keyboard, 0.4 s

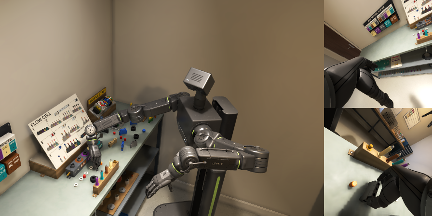R -311 1146 1279, -14 98 -11, 61 0 -79, 33, tips 12 8 105, 12 70 105, 6 37 62, -8 34 56, -18 33 50. L 60 843 796, 0 100 0, 98 0 21, 81, tips 13 10 103, 18 -89 104, 3 -90 105, -11 -90 102, -24 -88 86. Base. Camera 1193, 4 49 87, 100 -8 0

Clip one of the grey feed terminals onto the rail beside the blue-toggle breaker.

R> f1
